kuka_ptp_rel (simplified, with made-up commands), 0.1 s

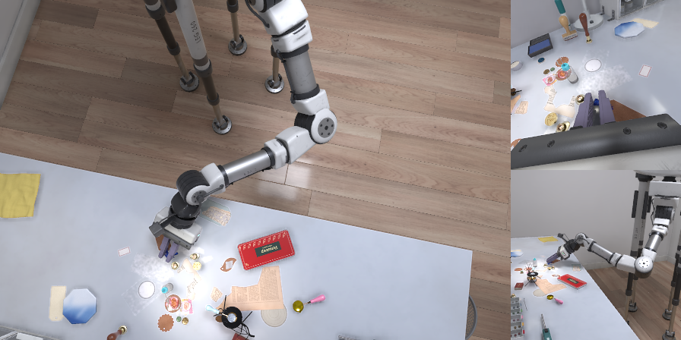R joints 5 50 82 107 160 61 -39, 530 -577 22, 30 -77 -56, -93 -37 0, 12. Torso joints 452. Camera 635 -348 893, -15 11 -98, 63 77 -1

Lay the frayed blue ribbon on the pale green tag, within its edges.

PTP_REL {A1 -0.03, A2 -0.23, A3 0.16, A4 -0.17, A5 0.24, A6 -0.24, A7 0.02}
